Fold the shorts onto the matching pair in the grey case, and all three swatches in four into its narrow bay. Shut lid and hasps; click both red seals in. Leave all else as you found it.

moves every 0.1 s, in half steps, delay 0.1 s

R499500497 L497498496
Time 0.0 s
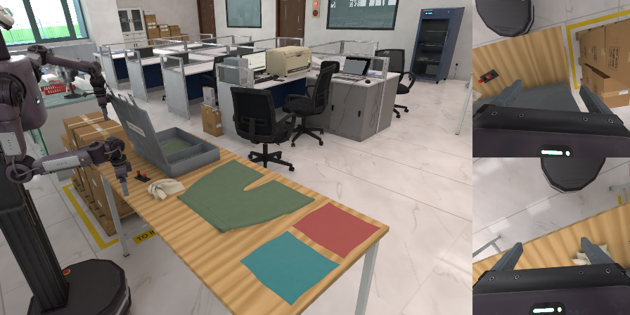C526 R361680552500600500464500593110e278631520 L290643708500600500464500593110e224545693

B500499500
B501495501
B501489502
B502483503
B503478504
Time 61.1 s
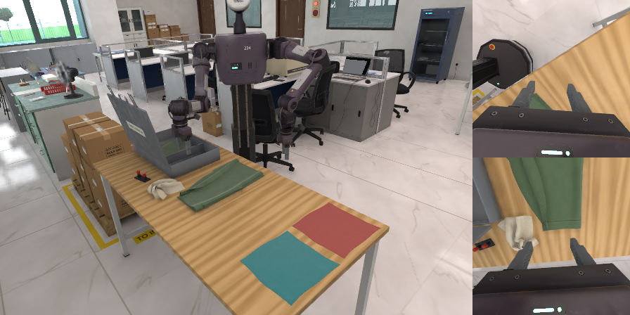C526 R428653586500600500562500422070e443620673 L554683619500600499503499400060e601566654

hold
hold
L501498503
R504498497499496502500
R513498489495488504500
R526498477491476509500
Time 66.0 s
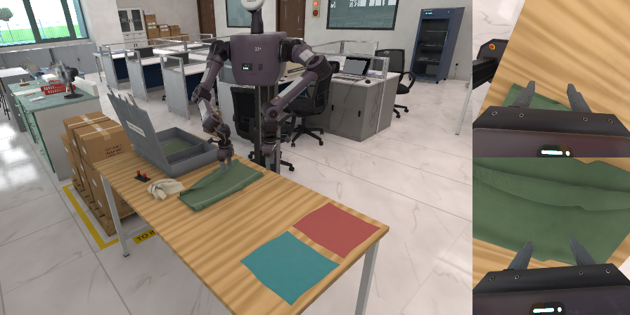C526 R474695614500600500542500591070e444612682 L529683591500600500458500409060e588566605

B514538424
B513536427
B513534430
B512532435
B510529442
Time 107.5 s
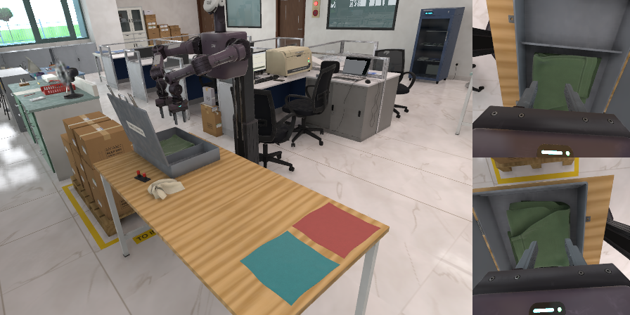C526 R373663754500600500577500563050e364565821 L402663718500600500423500437050e451567670

L505500496 B503520503
B504525504
B505530505
B506534505
B507539506
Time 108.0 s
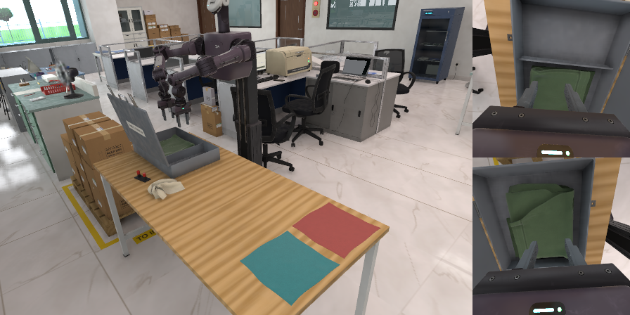C526 R380663740500600500576500565050e369565809 L409663705500600500423500436050e459567659

B507543507
B508547508
B508550508
B509554509
B509557509
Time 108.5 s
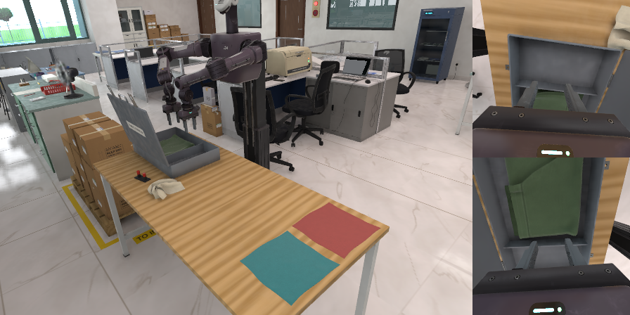C526 R394663714500600500575500567050e380565784 L424663680500600500425500434050e474567637

B510560510
B510563510
B511566511
B511567511
B511568511
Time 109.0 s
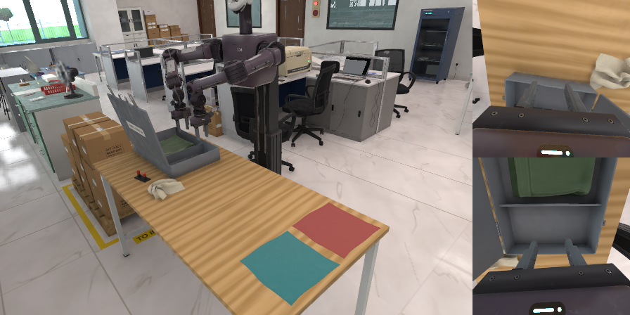C526 R413663680500600500572500570050e397565750 L445663647500600500428500431050e496567607

B512570511
B512571511
B512571511
B511571511
B511571511
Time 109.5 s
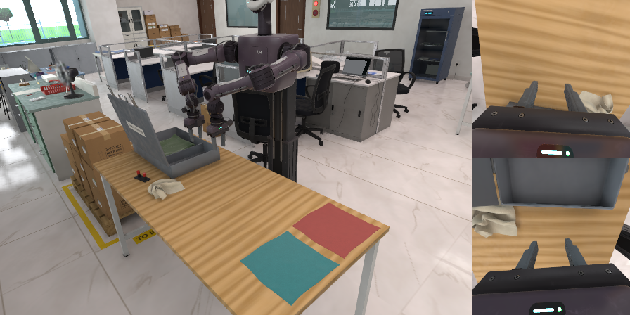C526 R437663643500600500569500573050e417565712 L470663611500600500431500428050e523567573

B511570511
B512569511
B511568511
B511566511
B510564511
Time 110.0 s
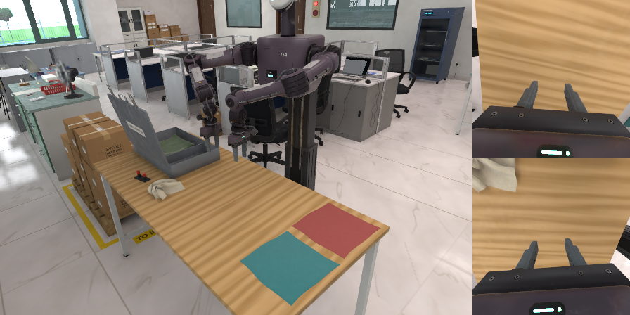C526 R462663607500600500566500575050e440565675 L496663577500600500434500425050e551567541

B510561510
B510559509
B510556509
B509553508
B508549508
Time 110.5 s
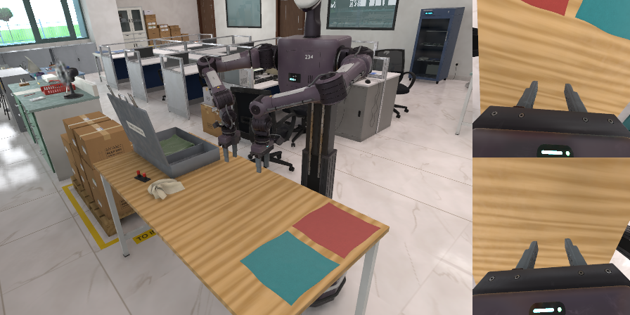C526 R485663577500600500563500578050e460565644 L520663548500600500437500422050e576567514

B507545507
B507541507
B506536506
B505532505
B505527504
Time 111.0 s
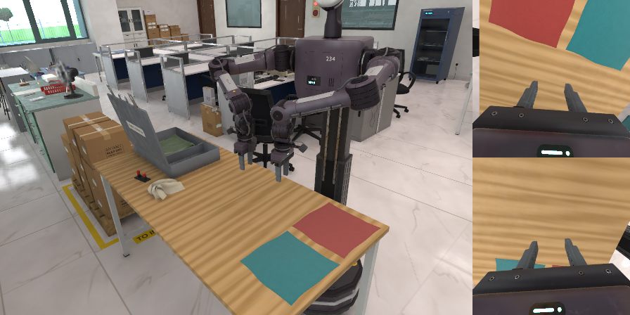C526 R502663557500600500561500579050e476565622 L538663528500600501439500421050e595567495

B504523503
B503518503
B502513502
B501507501
hold
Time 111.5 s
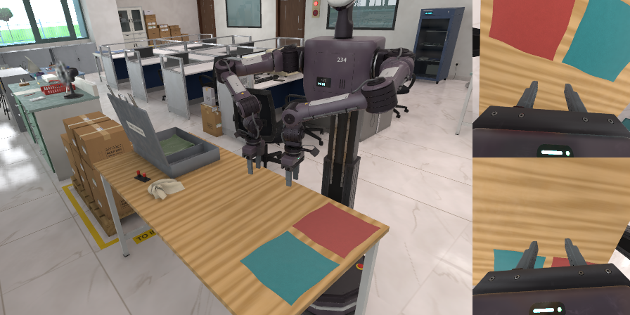C526 R509663548500600500560500580050e484565611 L546663520500600501440500420050e605567486

hold
hold
hold
hold
hold
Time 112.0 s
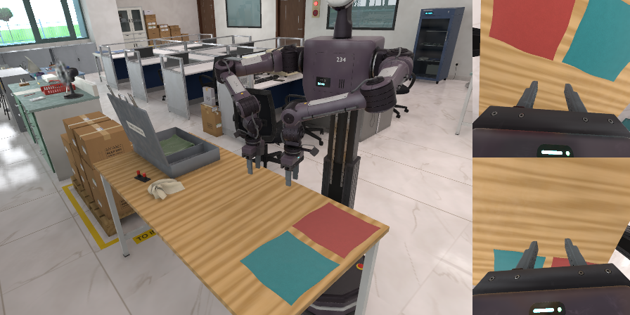C526 R509663548500600500560500580050e484565611 L545663520500600500440500420050e605567486

hold
hold
hold
R522498496500502500500 L519498494500502500500
R544498489500504500497 L540498485500504500497
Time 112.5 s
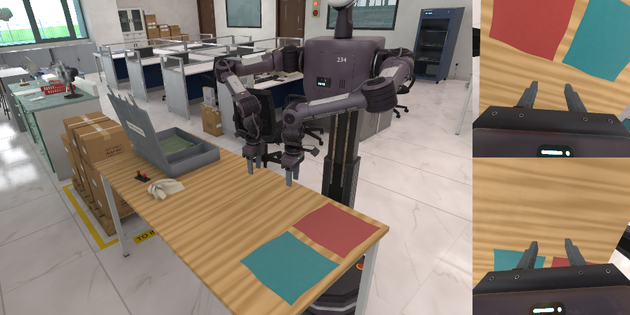C526 R509663548500600500560500580050e484565611 L546663520500600500440500420050e605567486

R566498483500506500500 L561498476500506500500
R581498480500508500500 L572498470500508500500
R588498479500510500500e514508435 L575500470500510500500
R585498480500510500500e519496426 L574500471500510500500
R582498482500508500500e525496423 L571498472500510500500
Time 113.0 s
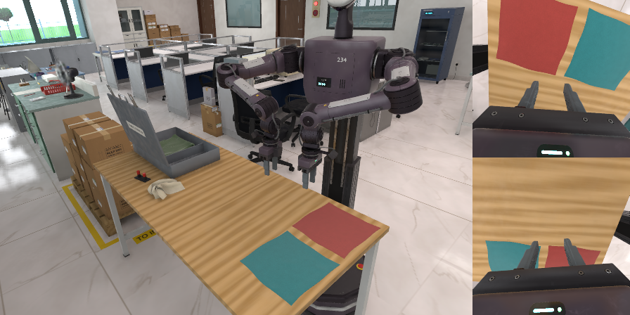C526 R529663542500600500566500575047e486568599 L563663512500600500434500425047e619566478

R582500482500508500496e530488418 L571498472500510500496
R583500481500510500500e536494419 L574500471500508500500
R583498481500510500500e538502428 L574498471500508500500
R585498480500510500500e547500425 L574498471500510500500
R585498481500508500497e550494427 L572500470500510500500
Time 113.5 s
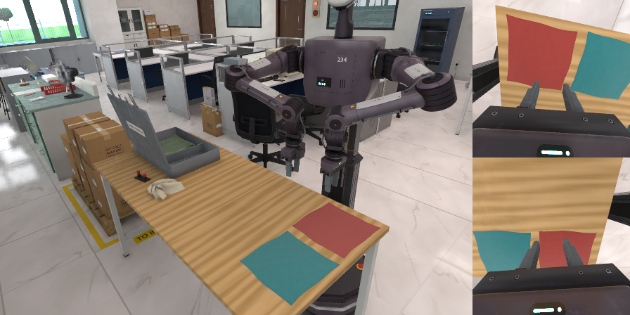C526 R551663537500600500572500569043e495566578 L582663504500600500428500431043e639563472

R583498481500508500500e555490430 L572498470500508500500
R577500482500510500500e559492436 L569498473498508499497
R566500487500508500500e548498453 L557498478498508499500
R548498491498504499500e537504470 L541498486
R524498497498502499500 L521500495500502500500
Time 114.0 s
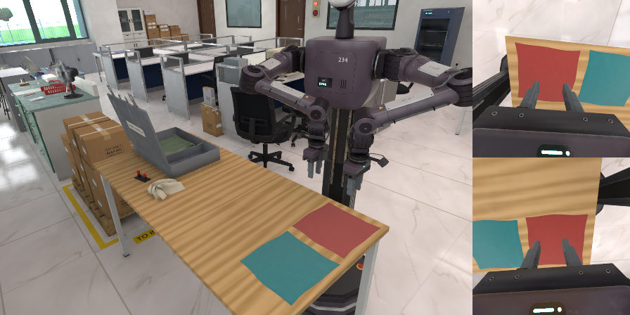C526 R572663531499600500577500564040e510565559 L600663496499600500423500437043e661560473

hold
L498498504
hold
hold
hold
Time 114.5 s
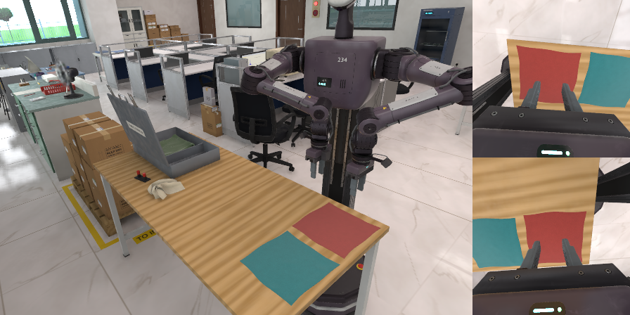C526 R573663531500600500578500563040e512565558 L602663495500600500422500437040e664560474

hold
hold
L495498504
R494500506 L494498506
hold
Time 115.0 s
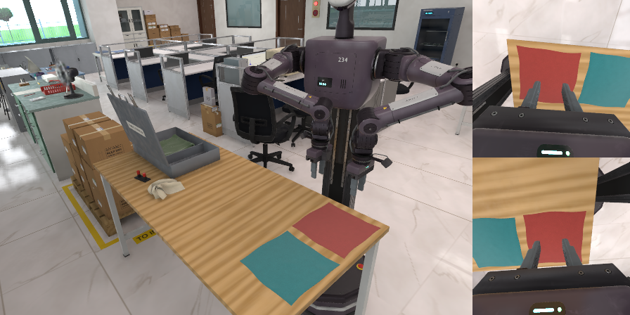C526 R574663531500600500578500563040e512565557 L602663496499600500422500437040e664560474

hold
hold
hold
R501502503 L501502503
R501510503e500512500 L498510504e492508498
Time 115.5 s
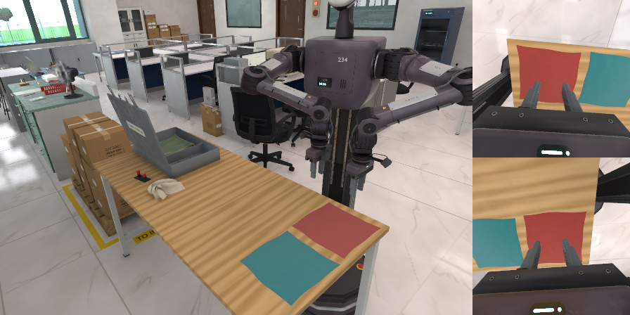C526 R573663531500600500578500563040e511565558 L602663496499600500422500437040e664560473

R498524504e500526500 L498522504e491520500
R498534504e499536502 L498534504e495536497
R499544502e500544500 L501544503e496546500
R501552503e502550501 L501552503e496552500
R501548503e500546500 L501548503e496546500
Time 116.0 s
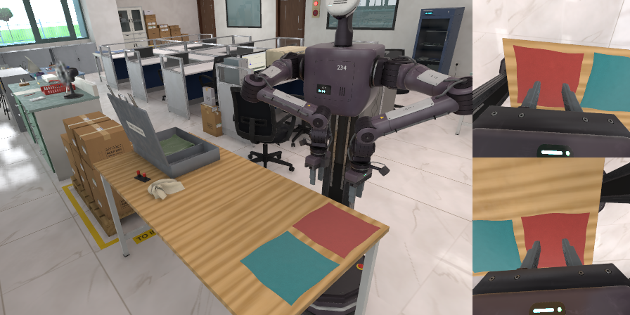C526 R573673531500600500578500563040e512573558 L602673496500600500422500437040e663567473

R501542503e500542500 L499542502e496542500
R498540504e500542500 L500540504e496544500
R498544504e499544502 L498542504e496546500
R499536502e499538502 L499536502e498540499
R501532503e500534500 L501532503e498534499
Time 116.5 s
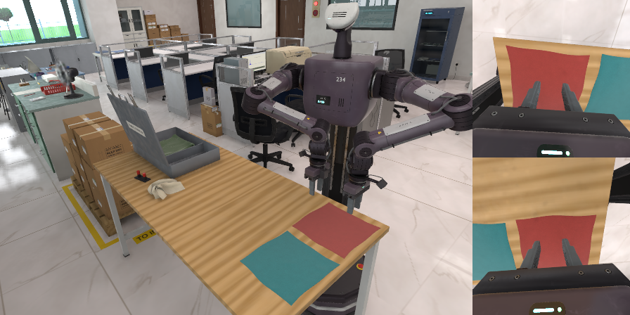C526 R573685531500600500578500563040e512586558 L601685496500600500422500437040e663580473

R501536503e500538500 L501536503e496538498
R500542504e500544500 L501542503e496544500
R498542504e499544502 L499540502e498544499
R499540502e500542500 L499540502e498544499
R501540503e500542500 L501540503e498544499
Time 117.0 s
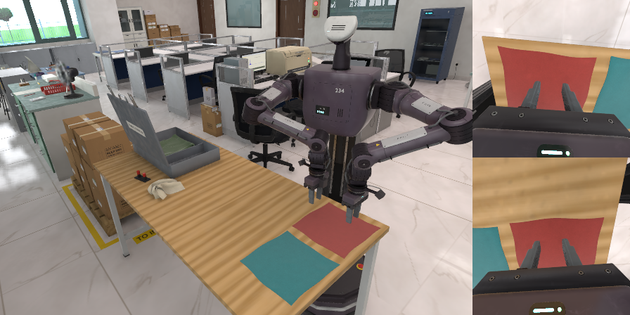C526 R573696531500600500578500563040e512597558 L601696496499600500422500437040e663591473

R501536503e500540500 L501536503e498542499
R499528502e497536501 L501528503e500538500
R499518502 L499518502e500524500
Le497510501
hold
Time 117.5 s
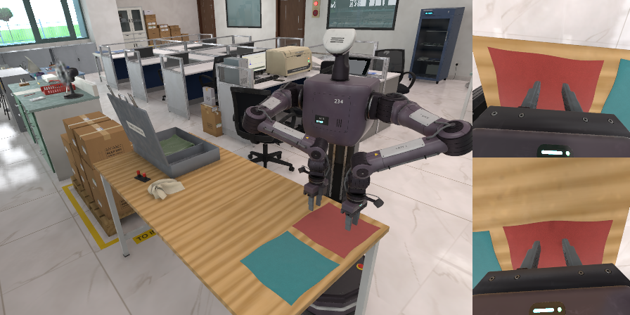C526 R573704531500600500578500563040e511607558 L601704496499600500422500437040e663601473

hold
hold
R501504503 L501502503
R505516503 L503514504
R512530502 L507528504
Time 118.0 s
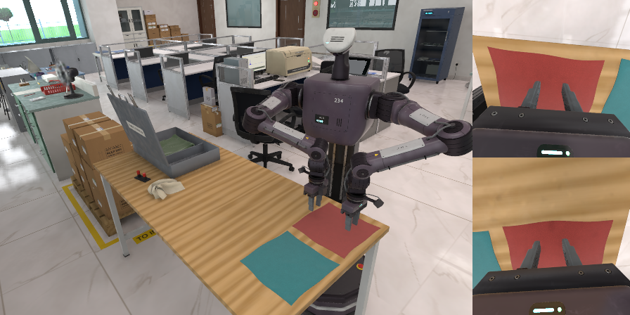C526 R574705531500600500578500563040e512607558 L602705496499600500422500437040e663601473

R513536500 L510536503
R513536500 L510536503
R513534500500500500500 L509534505498500499500
R513532500 L507532504
R509520500 L505520503
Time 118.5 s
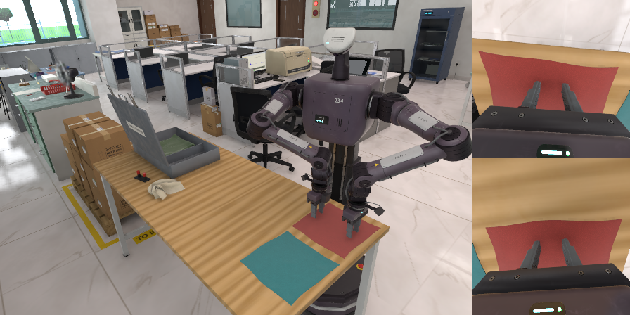C526 R577715530500600500578500563040e516613556 L604715496500600500422500437040e663605474

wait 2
L500498504
hold
R501500503 L499500502
R501502503 L499504502
L501504503
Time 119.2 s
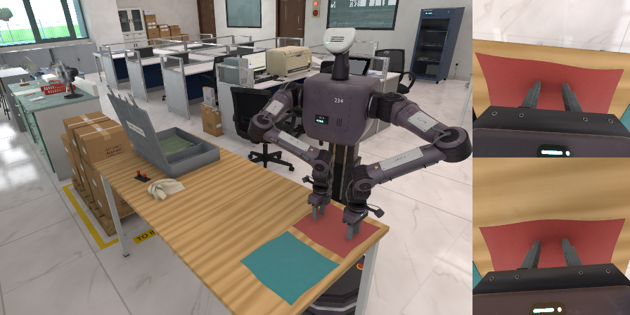C526 R578716530500600500578500563040e517615555 L604716496500600500422500437040e663607474

R498502504 L501504503
L499504502
L499504502
R499502502
hold
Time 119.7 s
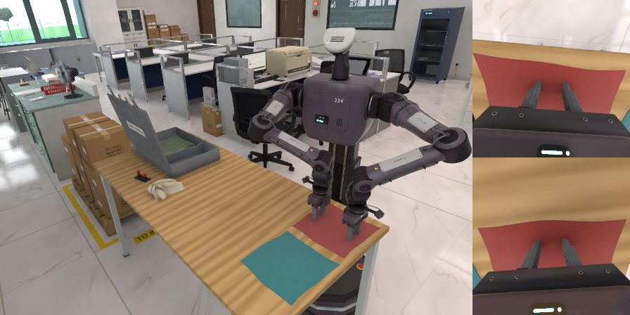C526 R578717530500600500578500563040e517615555 L605718496500600500422500437040e662607474

hold
R501500503 L499504502
R501502503
R499502502500500500494 L499502502500500500493
R499502502
R499502502500500500492
R499502502500500500504 L499504502
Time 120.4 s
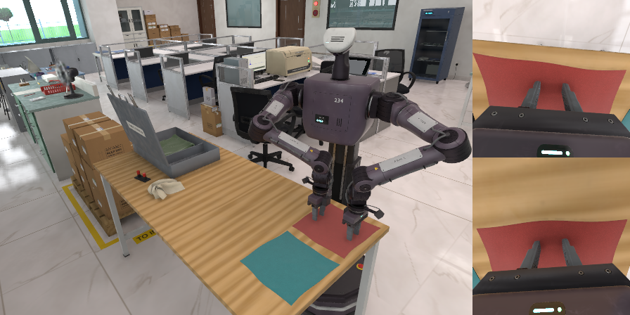C526 R578718530500600500578500563039e517615555 L605718496500600500422500437040e662607474

hold
L501502503
R499502502500500500496 L501502503500500500495
hold
hold
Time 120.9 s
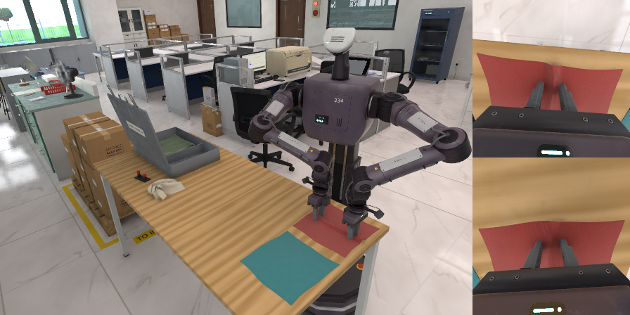C526 R578718530500600500578500563033e517615555 L604718496500600500422500437029e662607474

L501504503
R501502503500500500494 L501504503501500498495
L501502503
R501502503500500500495 L501502503500500500495
hold
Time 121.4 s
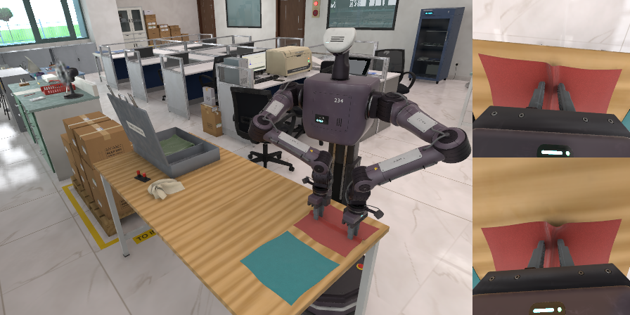C526 R578718530500600500578500563023e517615555 L604718496500600500422500437024e662607474

R500504504500500500495 L501502503500500500495
hold
R498502504500500500496 L501504503500500500495
hold
R499504502500500500497 L502504501501500498497
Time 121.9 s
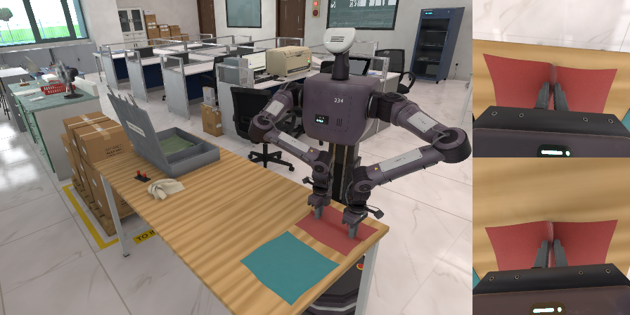C526 R578718530500600500578500563010e517615555 L604718496500600500422500438008e662607474

hold
R500504504500500500495
R500502504
hold
hold
R499504502 L501502503
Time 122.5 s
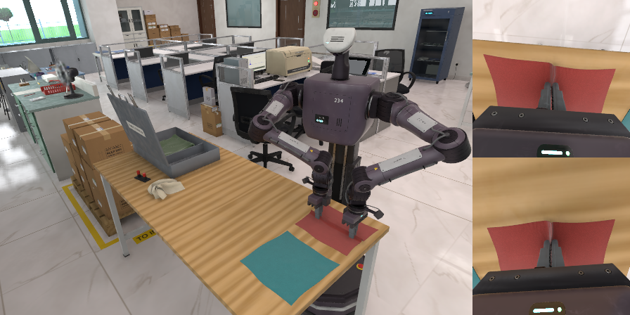C526 R578718530500600500578500563002e517616555 L604718496500600500422500438002e662607474

hold
L502504501
R500502504
hold
R499504502
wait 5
R499502502
hold
hold
hold
hold
R501504503
hold
hold
R499502502
hold
hold
R499504502
hold
hold
hold
hold
R499502502
hold
hold
R500504504
hold
hold
hold
R499502502
hold
hold
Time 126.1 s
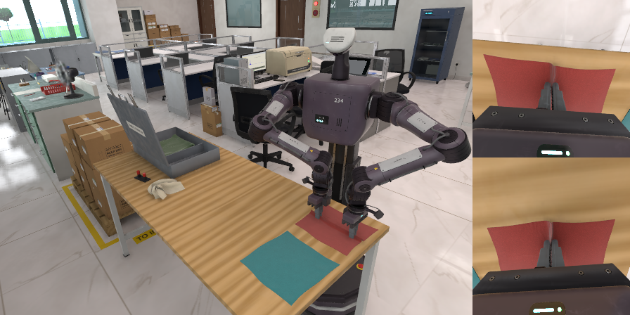C526 R578718530500600500578500563002e517616555 L604718496500600500422500438002e662607474

R499504502
hold
hold
hold
R499502502
hold
hold
hold
hold
R500504504
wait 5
R499486502 L502486501
R499468502 L502468501500498500500
R499448502 L501448503
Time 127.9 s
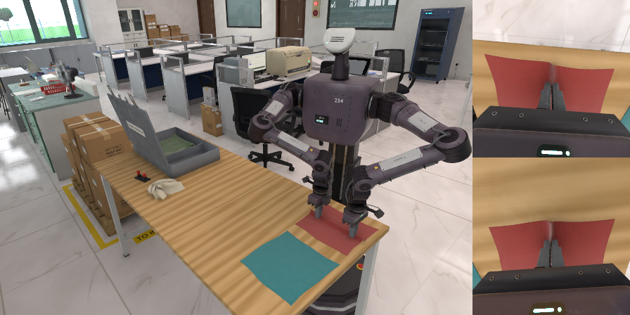C526 R578716530500600500578500563002e517615555 L604716496500600500422500437002e662607474

R500436504 L500436504
R498434504e495440493 L498434504
R496434503e498430492 L498434504
R492432502499500502500 L494432503497500501500
R484430505496500503500e492428507 L484430505496500503500e501486498
